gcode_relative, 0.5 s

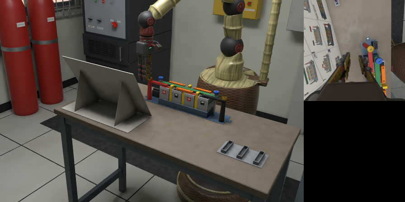R 498 -305 160, 0 0 -100, -97 24 0, 29. Base. Camera 1799 413 713, -80 -42 -42, -47 88 2

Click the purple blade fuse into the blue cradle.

G91 G1 X8.5 Y-135.2 Z-11.4 A0.1 B0.3 C-6.8 S29.0
